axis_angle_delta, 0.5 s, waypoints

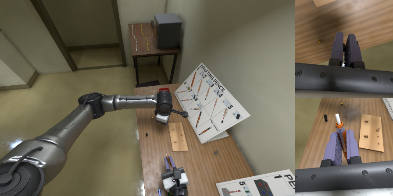R 378 67 136, 58 78 -25, 81 -52 26, 12. L 521 204 138, 3 -12 -99, -95 -31 1, 8. Base. Camera 216 51 752, 46 43 -78, 68 -74 0

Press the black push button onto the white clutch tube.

right position: 0.0 0.0 0.0; gripper: 0.0
left position: -8.4 -6.2 7.9; rotation: -0.31 0.15 0.94 34.3; gripper: 0.0
base: 0.0 0.0 0.0
